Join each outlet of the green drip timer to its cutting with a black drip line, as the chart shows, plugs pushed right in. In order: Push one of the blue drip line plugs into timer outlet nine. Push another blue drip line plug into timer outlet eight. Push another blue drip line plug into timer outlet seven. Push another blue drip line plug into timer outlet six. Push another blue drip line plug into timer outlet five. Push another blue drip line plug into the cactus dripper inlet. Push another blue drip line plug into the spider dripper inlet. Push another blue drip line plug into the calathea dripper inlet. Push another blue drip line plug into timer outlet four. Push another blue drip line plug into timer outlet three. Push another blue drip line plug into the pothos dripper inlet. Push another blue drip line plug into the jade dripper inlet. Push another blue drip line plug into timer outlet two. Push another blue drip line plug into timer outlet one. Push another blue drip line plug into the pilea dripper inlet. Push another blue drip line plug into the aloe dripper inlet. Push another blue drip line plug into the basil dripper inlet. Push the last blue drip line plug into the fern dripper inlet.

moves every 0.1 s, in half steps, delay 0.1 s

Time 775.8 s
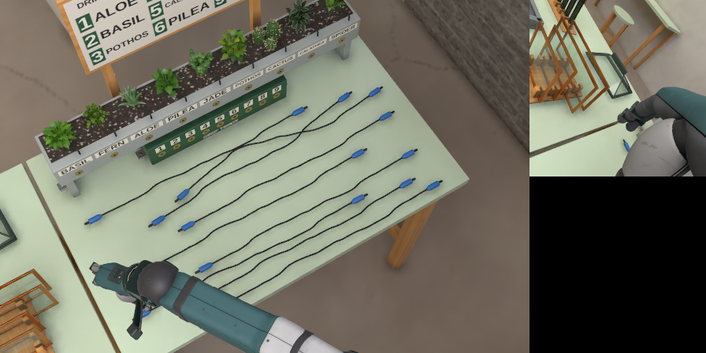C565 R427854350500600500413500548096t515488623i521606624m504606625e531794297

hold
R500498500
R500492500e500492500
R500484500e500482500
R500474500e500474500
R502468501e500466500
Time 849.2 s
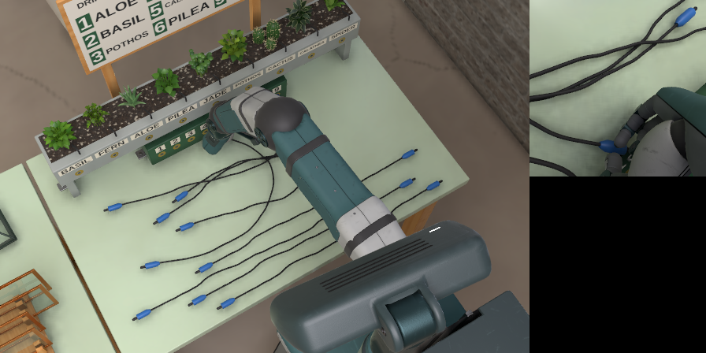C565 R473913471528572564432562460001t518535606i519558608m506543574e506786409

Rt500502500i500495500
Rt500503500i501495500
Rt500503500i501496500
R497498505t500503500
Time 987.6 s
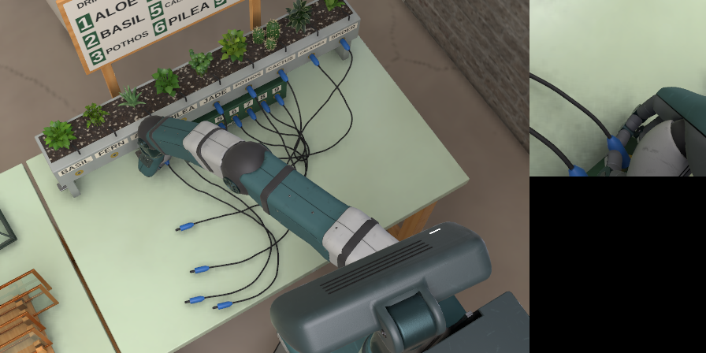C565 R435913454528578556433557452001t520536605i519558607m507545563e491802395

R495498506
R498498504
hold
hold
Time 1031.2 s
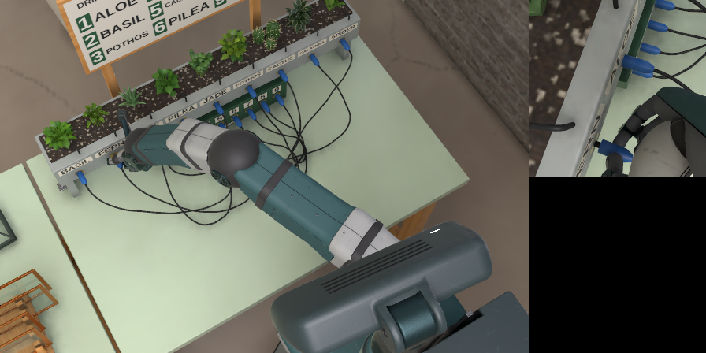C565 R409890439420560506559576525001t517535606i519557608m507545563e487777387

R490500517
R486496516
R484494515
R490498513
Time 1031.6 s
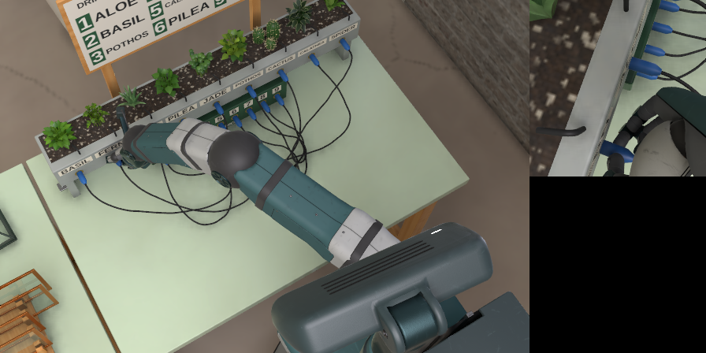C565 R408890440420560506560576525001t516535605i518557608m507545563e487778388

R494500513
R497500507
R496498503t504517491
R497498501
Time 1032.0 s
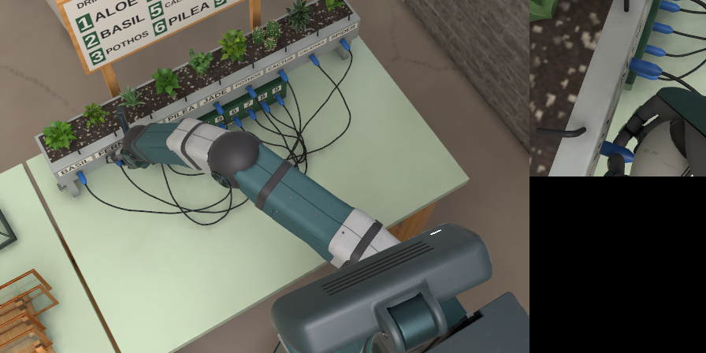C565 R408890440420560506559576526001t516535606i518557608m507545563e487779388

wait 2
Rt503511494i503488493
Rt501503499i501497499
R499498502t500498500i500501500
R503496499t500496500i500504500
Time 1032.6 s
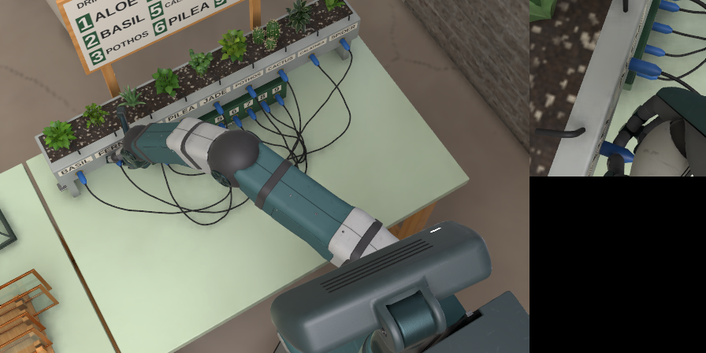C565 R409890440420560506559576525002t516534606i519558609m507545563e487778388

R523486493t500493500i499508499m500500501
R551474486500502500500t500492500i498510499m500499505
R583462484502502501500t501496500i499507499m500500506
R608456482504500500500i499502500m500500506
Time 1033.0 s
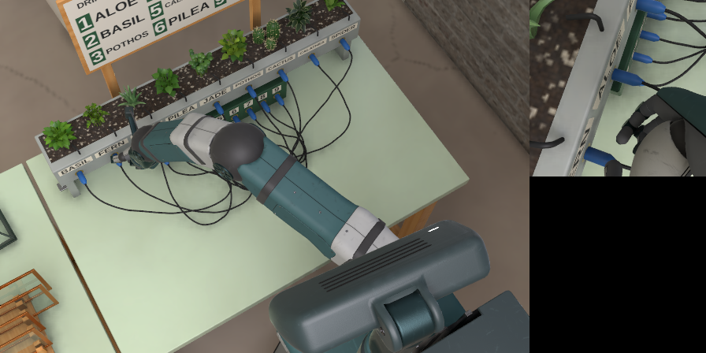C565 R416886438420560507559576525014t515527606i517567608m507544566e488771388

R620456484504500500500i500499500m500500506
R626460486505500498500m500499505
R627466494505502498500t501500501m500499504
R628472501507502499500
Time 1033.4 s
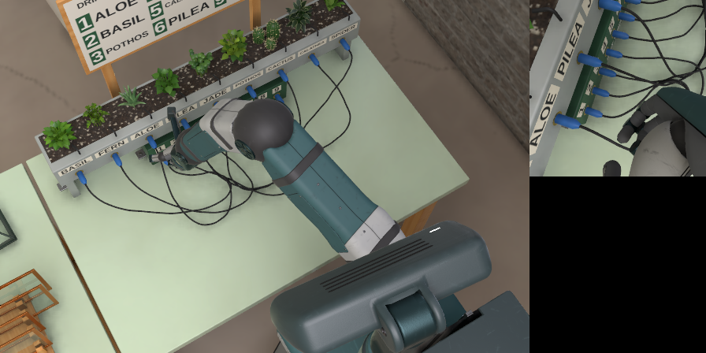C565 R441877435420559510559575528014t517527606i517567608m507544573e498752388

R629476512508504497500
R627480520508506497500
R629486528508510497500
R630488530508510497500
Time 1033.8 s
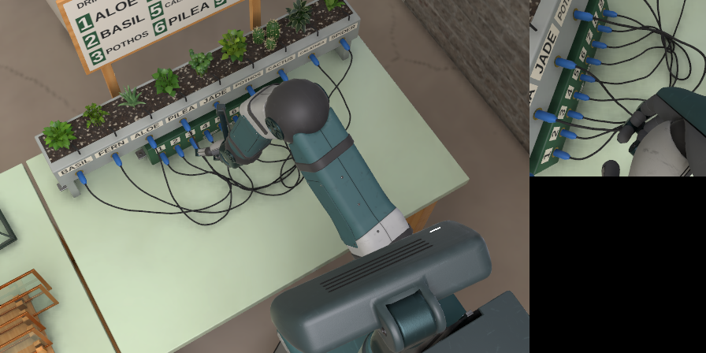C565 R471872438422559518562573530014t517527607i517567608m507543574e514739391

R630490535509512495500
R629490536509512495500
R628492538509514495500
R629492541507516494500
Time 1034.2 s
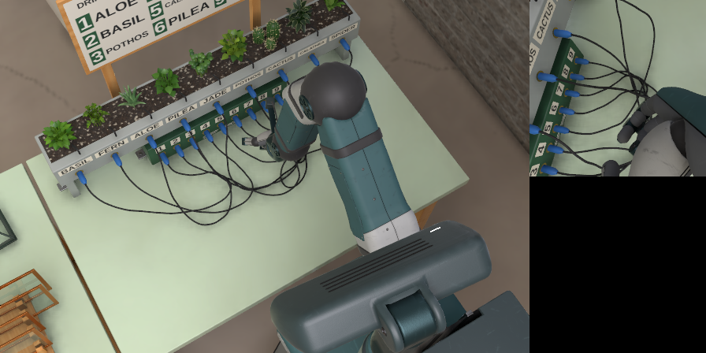C565 R494870444425560527566569530014t517527607i517567608m507543574e524736394

R629494541508516493500
R630494544508516493500
R630496544508516493500
R629496545509516491500
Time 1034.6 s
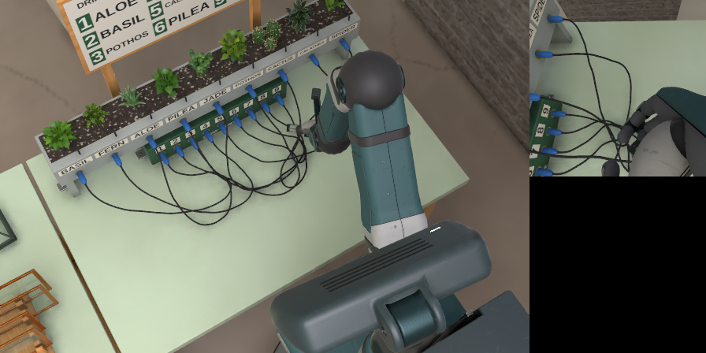C565 R523869453432562540573564525013t517527607i517567608m507543574e542734399

R629496545507516490500
R626496546507514490500
R608496538504512491500
R583498530503510493500
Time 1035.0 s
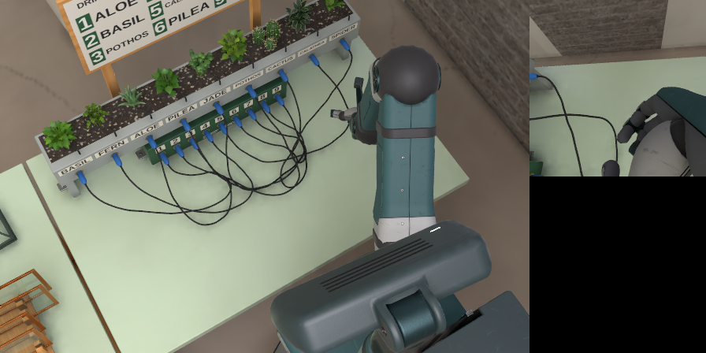C565 R545868461440564548578558521013t517527607i517567608m507543574e552735401

R562498523503506495500
R546500515502504496500
R529500509
hold
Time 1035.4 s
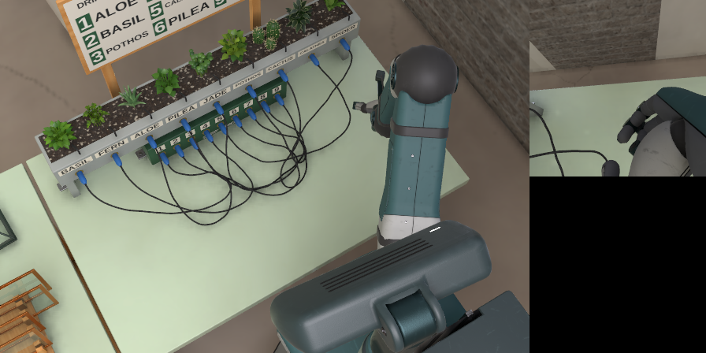C565 R556868465444565551581556518013t517527607i517567608m507543574e559736401

hold
hold
hold
R500500500
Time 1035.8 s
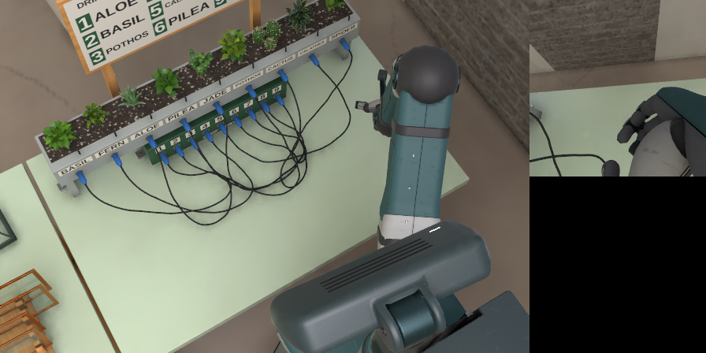C565 R557868465444565551581555518013t517527607i517567608m507543574e560736401

hold
R500500500500500500500
hold
hold
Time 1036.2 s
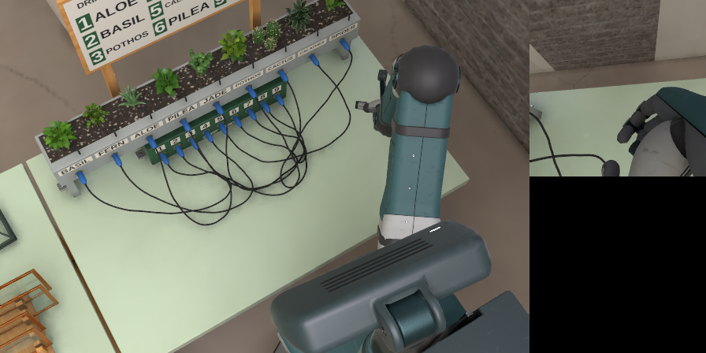C565 R557868465444565551581555518013t517527607i517567608m507543574e560736402

hold
hold
hold
hold
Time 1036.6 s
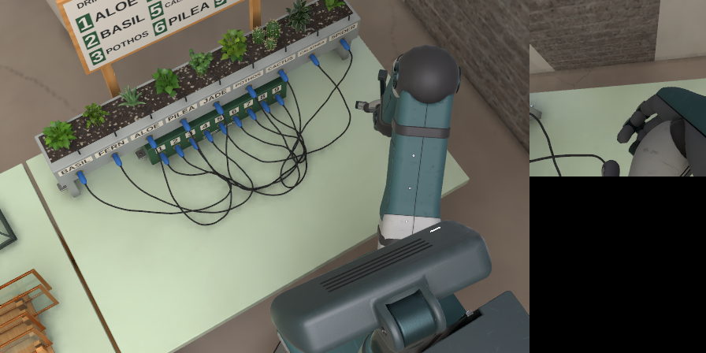C565 R557868465444565551581555518013t517527607i517567608m507543574e560736402

done
